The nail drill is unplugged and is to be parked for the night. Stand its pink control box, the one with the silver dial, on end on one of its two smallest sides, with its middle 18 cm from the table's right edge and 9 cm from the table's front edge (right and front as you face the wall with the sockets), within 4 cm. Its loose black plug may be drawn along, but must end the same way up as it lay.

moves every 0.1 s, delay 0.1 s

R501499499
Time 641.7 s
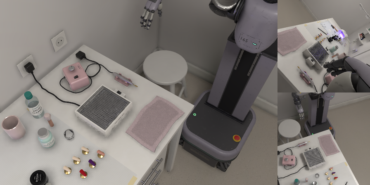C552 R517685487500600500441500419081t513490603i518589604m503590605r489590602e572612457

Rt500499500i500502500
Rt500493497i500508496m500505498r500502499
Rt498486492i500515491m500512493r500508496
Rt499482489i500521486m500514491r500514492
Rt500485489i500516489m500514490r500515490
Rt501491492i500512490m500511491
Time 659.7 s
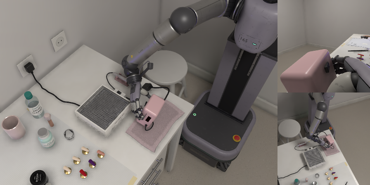C552 R512732408566562458454490412081t512497604i517598597m502594604r489594600e540653448

R503508500497505491500r502488503
R503508500497505491500
R502508501498505491500
R502508501498505491500r501486504
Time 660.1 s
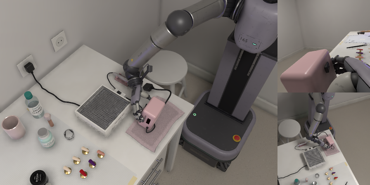C552 R513736408570553452447492415081t511497604i517598597m502594604r489595600e537658449

R502507502499505492500
R502506501499504494500
R503504501499503495500
R503504501499503496500t500534498r501488503
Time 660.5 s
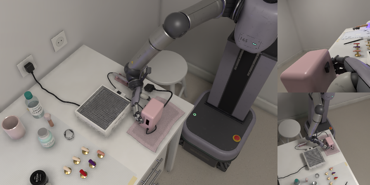C552 R513738408572545447442496419081t512497604i517598597m503594604r489594600e536661451

hold
R503503500500501498500
hold
Rr501487504
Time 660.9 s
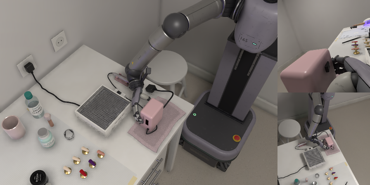C552 R513739408572542445440498420081t514497604i517598597m503594604r489594600e535662451

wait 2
R503501500t497534498r501489503
R503500500500501501500
R503498499500501502500
R504496498499501503500
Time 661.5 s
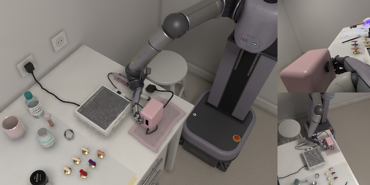C552 R513739408572541444439498421081t514497604i517598597m503594604r489594601e535662451

R504494497499502503500
R504493496499504504500
R505493494498506505500
R506494493498507505500t498534498i500487505
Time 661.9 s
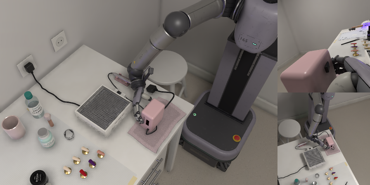C552 R514738407568544442437495422081t512497604i517598597m502594604r489595600e536660450

R507496492499508504500
R507498492499508502500
R506500494500507499500
R504502496500505497500
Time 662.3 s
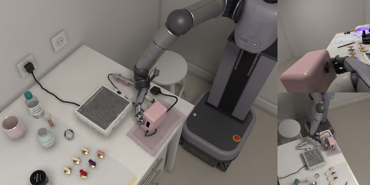C552 R515738404561546435430492429081t511497604i517598597m502594604r489595600e538656449

R503503498500503495500
R502504499500501494500
R502504499500500494500
hold
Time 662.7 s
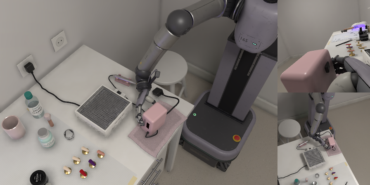C552 R516738403561542433428496431081t511497604i517598597m503594604r489595600e538657449

R502502500
R502502500
hold
hold
R502500500
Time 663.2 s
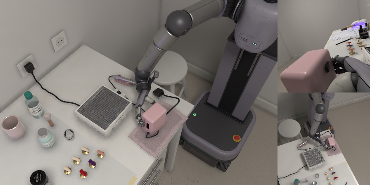C552 R516739403562541433428498431081t512497604i517598597m503594604r489595600e537658449

R503499500501500500500t499526500i500491504m501481502r500490503
Rt499509501i500497501m500493501r500497501
Rt500499500i500501500m500501500r500501500
Rt500498500i500501499m500502499r500502499
Rt500497500i500502498m500502498r500503498
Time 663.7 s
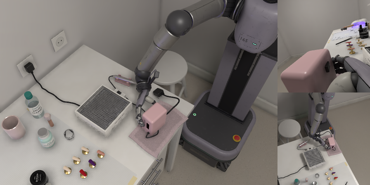C552 R516739403562541434428499431081t512496604i517600596m503595603r489596600e538657449

Rt500497500i500503497m500503497r500503497
R501499500t500488496i500506496m501509492r500510492
Rt504478487i500508495m501511490r501508494
Rt501480488i501507496m501508493r500504497
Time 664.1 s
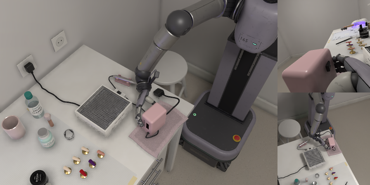C552 R516739403562541434428499431081t512489603i517605592m503600600r489601596e538657449

R501499500t500491493i501506496m500501499
Rt497501500i501502500m500497503
Rt498503502i500499501
hold
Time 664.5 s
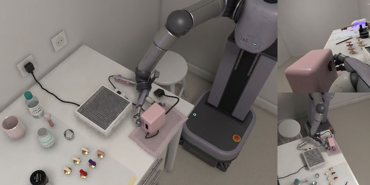C552 R516739403562541434428499431081t513472593i518613588m504606595r489605593e538657449

Rt500501500
hold
hold
Ri500499501
hold
hold
hold
hold
Ri499499500
hold
hold
hold
hold
hold
Ri501500500
Ri501501500
hold
hold
hold
hold
hold
Ri500499501
hold
hold
hold
hold
Ri500499500
hold
hold
hold
hold
R501499500
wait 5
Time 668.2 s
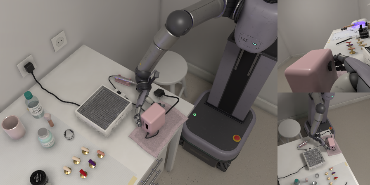C552 R516739403562541434428499431081t512475594i518610590m504604596r489605593e538657449

R500498501t500498499m500502498r500502498
R495495507i500501500
R488490514t500496497m500504497r500504497
R482487521
R480484523t500496496m500504497r500504497
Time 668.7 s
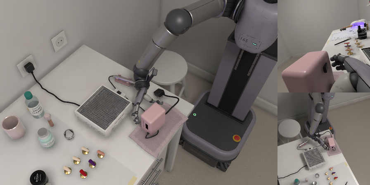C552 R513737406562541434428499431081t512472593i518611590m504607594r489608591e537657450

R480479523
R481473521
R485463517m500501499
R489456513i500499500
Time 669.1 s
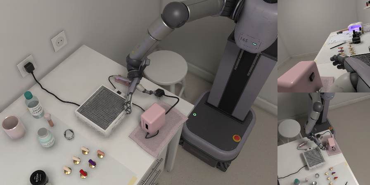C552 R506730414562541434428499431081t512469589i518611590m504610592r489611588e534653455

R493451510
R495451508
R496458506
R497468504e510481502
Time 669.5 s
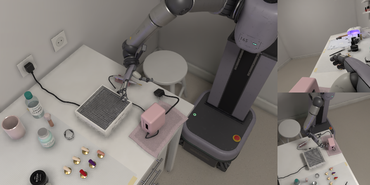C552 R503713417562542434427499431081t512469589i518610590m504610591r489611588e536641458

R499481502
hold
hold
hold
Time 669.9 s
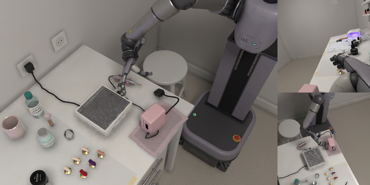C552 R502707418562541434428499431081t512469589i518610590m504610591r489611588e539636458

hold
R501499500
R500499500
R500500500
R500500500
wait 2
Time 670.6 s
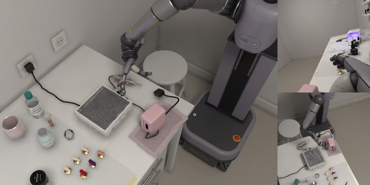C552 R502707418562541434428499431081t512469589i518610590m504610591r489611588e539636458

hold
Rt500502502i500498503m500499501r501499500
Rt501507507i501491508m501494505r500479508
Rt501514511i502485512m501487510r500443502
Rt502516511i502483511m502484511r501430480
Rt502514508i501486508m501484510r502445460
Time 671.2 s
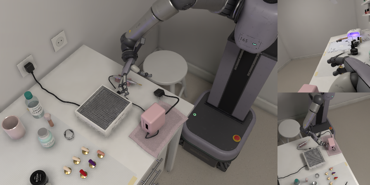C552 R502707418562541434428499431081t513478597i519600599m504602598r489573596e539636458

Rt500509504r502475464
Rt499505502
Rr501499494
R502500501t499504501i500496501m500496500
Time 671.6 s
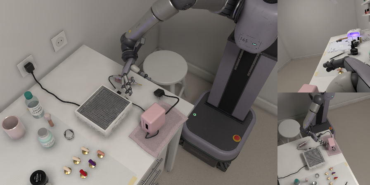C552 R502707418562541434428499431081t514489603i520589604m505590605r491534557e539636458

R505508508502499501500t499513503i500496501m500495500
R509518518505498502500t499502501i500498501m500498500
R514529528508497504500t500506500i500495500m500495500
R517537535510496505500
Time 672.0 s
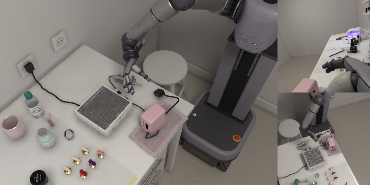C552 R503711422563544436428500430077t513496605i520586605m505586606r492534556e539637458

R519541539511495505500m500496500
R519541540511495505500t500504500i500496500m500495500
R519540538511495505500i500496500
R518538536510496505500m500495500
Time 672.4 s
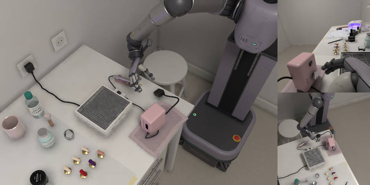C552 R509726435563556446432505427067t513500604i519579605m505580605r492534555e536642457

R516532531509496505500t500512501i500495501m500496500r500500499
R512524524507497504500t500501500i500499500m500498500r499500500
R508514514t500511500i500494500m500495499r500500499
Rt500495499i500501499m500501500r500500501
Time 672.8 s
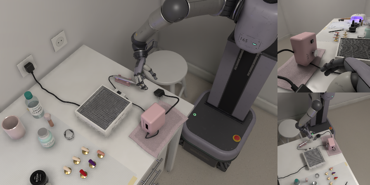C552 R514737446561564454435508425057t513506605i519575606m505576605r491534555e534649457

Rm500501500
hold
hold
R506506495
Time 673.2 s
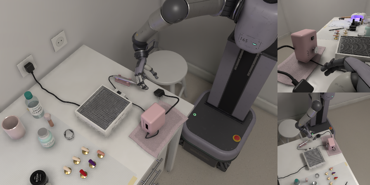C552 R515738447561565455435509425060t513503604i519576605m505576605r492534556e533650457

R513512491
R518518487
R519519486
R518518487
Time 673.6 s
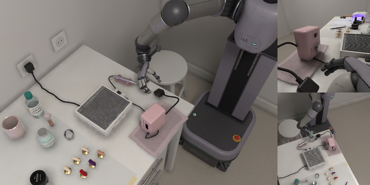C552 R519742444561565455435509424061t513502604i519576605m505576605r492534556e534651456

R516515489
R511510493
hold
hold
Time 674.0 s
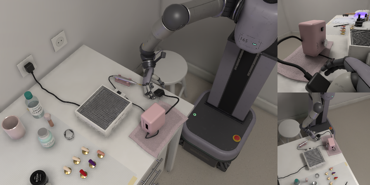C552 R523748440561565455435509424061t513502604i519576605m505576605r492534556e534654454

Rt500505500i500495500m500496500
Rt500506500i500494500m500495500
Rt500506500i500494500
Rt500505500i500494500m500495500
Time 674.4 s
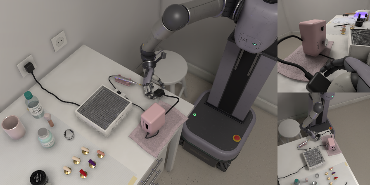C552 R524748440561565455435509425053t513507604i519571605m505573605r492534556e534655454

Rt500505500i500494500m500495500
Rt500505500m500495500
Rt500504500i500495500m500495500
Rt500504500i500495500m500495500
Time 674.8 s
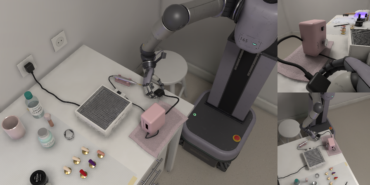C552 R524748440561565455435509424042t513512604i519565605m505567605r492534556e534655454

Rt500504500m500495500
Rt500504500i500496500m500495500
Rt500499500i500501500m500495500
Rm500495500
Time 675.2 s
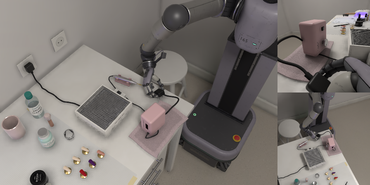C552 R524748440561565455435509424035t513515604i520562605m505562605r492534556e534655454

Rt500508499i500497500m500497499r500500499
Rt501518497i500492499m500495498r500500497
Rt502525494i499489498m500492496
Rt501521495
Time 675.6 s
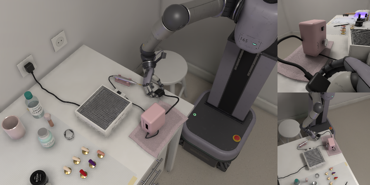C552 R524748440561565455435509424032t513516604i520561605m505561605r492534554e534655454

Rt501521494i499488497m500488496r500500498
Rr500500498
Rr500500498
hold
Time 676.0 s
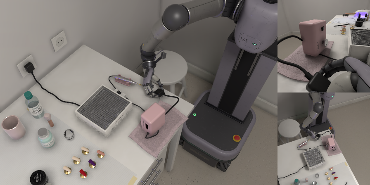C552 R524748440561565455435509424031t513517604i520560605m505560605r492534552e534655454

Rt502521495r500500498
Re494494510
Re487487524
Rm499489497r500501498e482483536
Re481484542
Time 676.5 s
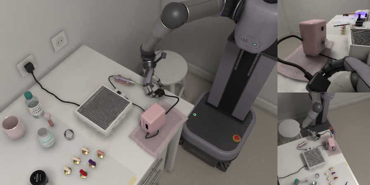C552 R524748440561565455435509425031t513516604i520560605m506560605r492534550e533653457

Re482486545
Re484489547
R501499499502500501500t502522494r500501499e488490542
R500497499506502502500e496487527
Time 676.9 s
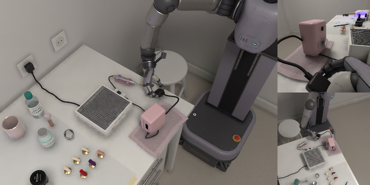C552 R524748440561565455435509425031t513516604i520560605m505560605r492535548e526648472

R500496499511504504500
R499495498515505505500
R499495498518506506500
R498494498519507507500
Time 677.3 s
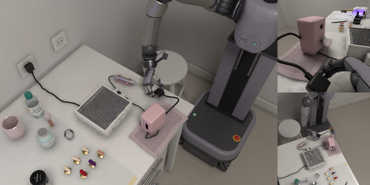C552 R523747440557571460432514428031t513516604i520560605m505560606r491536547e527642477

R498494499519507507500
R499494499519507507500
R499494499519507507500
R499495498519508507500
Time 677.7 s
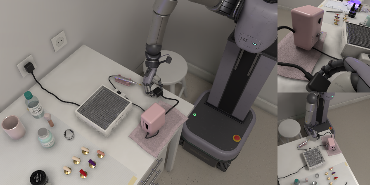C552 R522746440548583473425524439031t512516604i520560605m505560606r492536547e534633469

R499495498519508507500
R499495498519507507500t504522495m500489496
R498495498519507507500
R499495498519507507500
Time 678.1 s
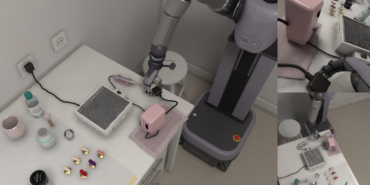C552 R521745440539591490417530452031t512517604i520560605m505560606r492536547e545628459

R498495497519507507500
R498496497519507508500
R498496497519507508500
R499496498520507507500
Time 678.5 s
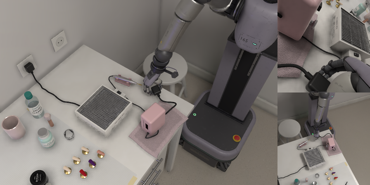C552 R520744440531595508411532466031t513516605i520560605m505560606r492536547e554626452

R498496498519508507500
R498496498519508507500
R498497498518507507500
R499497498516506506500
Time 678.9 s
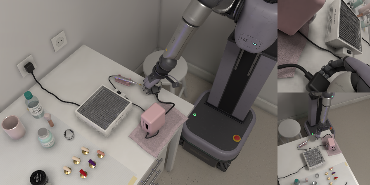C552 R518742440524593527406530482031t513516605i520560605m505560606r491536547e559627447

R500497498511503504500
R500499500502500501500
R501500501495496499500
R501501502491493498500
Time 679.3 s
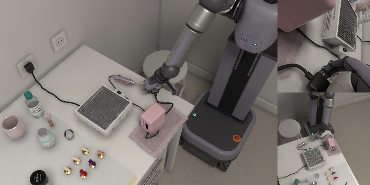C552 R518742439521590539404527490031t513516605i520560605m505560606r492536547e561629444

R501501502489492498500
R501501502489492497500
R501501502488492497500
R501501502488492497500
